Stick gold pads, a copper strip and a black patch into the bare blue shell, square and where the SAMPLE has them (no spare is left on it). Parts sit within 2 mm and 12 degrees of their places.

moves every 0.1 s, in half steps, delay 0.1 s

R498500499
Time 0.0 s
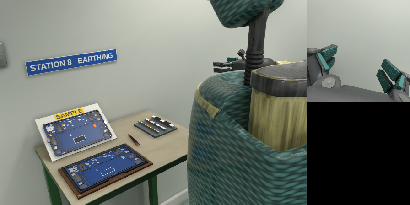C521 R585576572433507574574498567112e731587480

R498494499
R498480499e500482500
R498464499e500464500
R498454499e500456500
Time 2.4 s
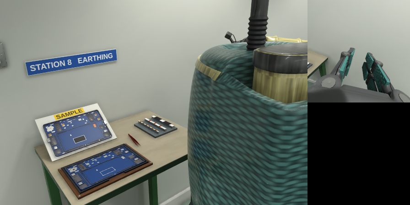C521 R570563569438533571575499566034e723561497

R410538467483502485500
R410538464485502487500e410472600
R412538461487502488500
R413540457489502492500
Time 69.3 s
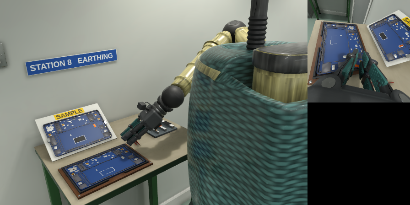C521 R469619466424562479473500596014e590533553

R481512461500464500500
R484510471500468500500
R491508481498474499500
R495506489498480499500
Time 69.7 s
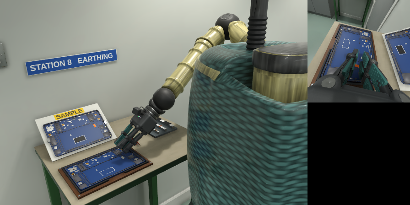C521 R465621459431562462452500587014e583526550

R497506493500486500500
hold
R498500499500498500500
hold
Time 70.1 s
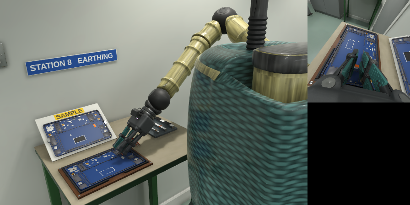C521 R464622458436562455442500582014e579520546

hold
hold
hold
hold
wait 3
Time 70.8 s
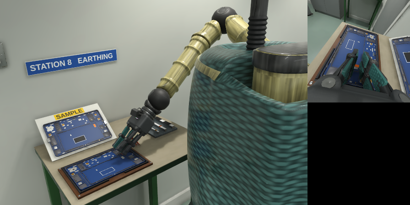C521 R464622457436562454442500582014e578520546

hold
R500510500
R500520500
R500518500
R500510500
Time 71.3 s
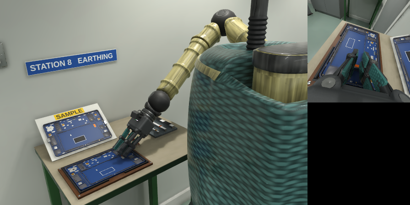C521 R464625457436562454442500581014e578522547

hold
R500500500500500500510
R500500500500500500505
hold
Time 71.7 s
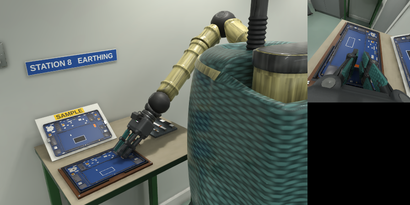C521 R464626457436562454442500582019e578524548

hold
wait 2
R498498499
R498496499500500500481
R500496497
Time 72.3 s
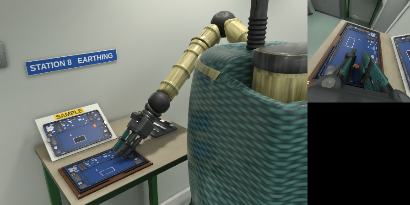C521 R464626457436562454442500582020e578524548

hold
hold
hold
R500502500
hold
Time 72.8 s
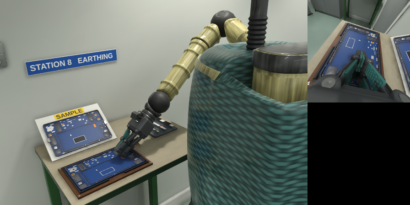C521 R464625457436562454442500582000e578523547

R500502500
R500502500
R500504500
hold
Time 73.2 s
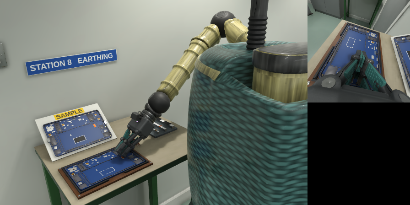C521 R464626457436562454442500582000e578524548

hold
hold
R500498500
R500494500
R500490500
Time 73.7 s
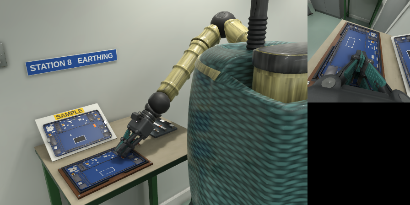C521 R464626457436562454442500582000e578524548

R500490500
R500494503500504500532
R503494507500512500500
R505492511500518500500
